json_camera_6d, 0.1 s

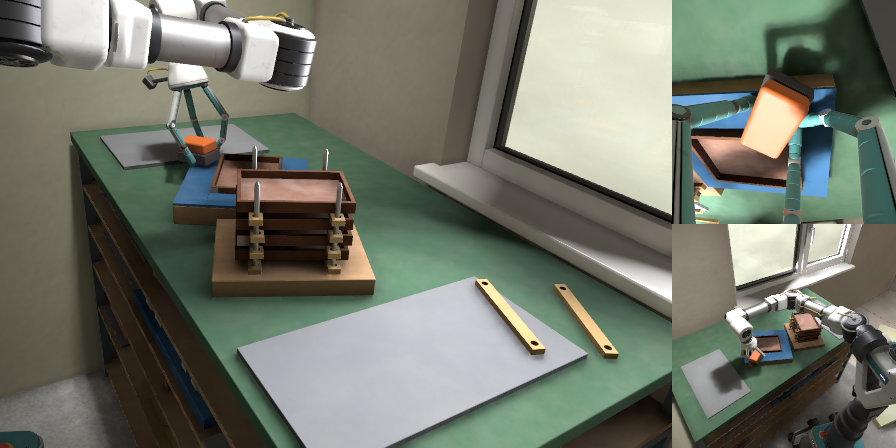R -280 -148 1229, 17 94 29, 54 -34 77, 37, tips 0 -40 199, 7 16 194, -1 17 193. Base. Camera 1290, 8 -89 -44
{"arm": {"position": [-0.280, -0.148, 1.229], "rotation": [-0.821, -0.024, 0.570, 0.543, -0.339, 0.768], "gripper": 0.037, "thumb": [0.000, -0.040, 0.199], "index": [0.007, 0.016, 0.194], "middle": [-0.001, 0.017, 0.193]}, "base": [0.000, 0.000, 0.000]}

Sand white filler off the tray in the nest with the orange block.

{"arm": {"position": [-0.284, -0.139, 1.216], "rotation": [-0.820, -0.023, 0.571, 0.544, -0.341, 0.767], "gripper": 0.022, "thumb": [-0.001, -0.004, 0.190], "index": [-0.006, 0.000, 0.186], "middle": [0.003, -0.007, 0.188]}, "base": [0.000, 0.000, 0.000]}
